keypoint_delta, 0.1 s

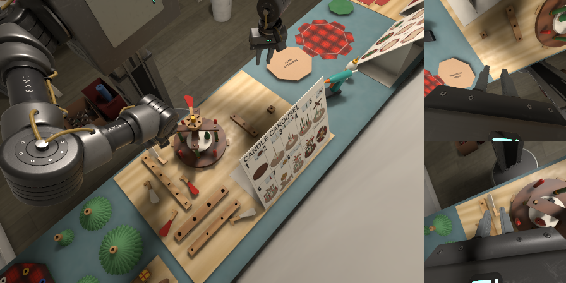R -250 693 332, -35 90 27, 80 13 59, 20. L 140 596 586, 0 100 0, -100 0 -5, 26. Base. Camera 877, -7 91 41, 100 7 0

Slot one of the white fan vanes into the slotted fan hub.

R497557487483488508478487515 L500500500 B500500500
